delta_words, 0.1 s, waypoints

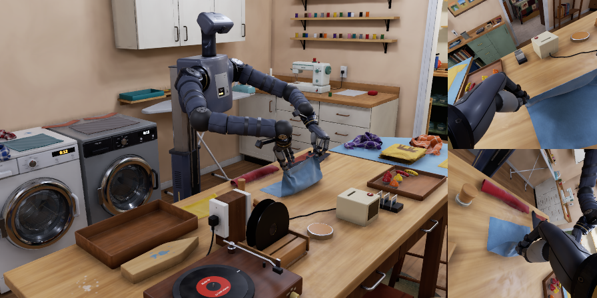R 241 602 1642, 31 95 5, -20 1 98, 0, tips 13 44 124, 21 46 124, 6 52 127, -13 47 122, -28 49 109. L 406 602 1807, -16 96 -23, -73 4 69, 0, tips 14 -48 123, 23 -52 126, 5 -48 124, -13 -47 122, -28 -49 110. Base. Camera 734, -1 30 95, 100 2 0

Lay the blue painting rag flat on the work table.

R left 23 down 13 away 22 tipnear 3 tipleft 1t507533482i498483491m499486493r500500500l500500500 L left 23 down 14 away 24 tipnear 1 tipright 2t505470483i495522490m500507496r500500500l500500500 B500500500
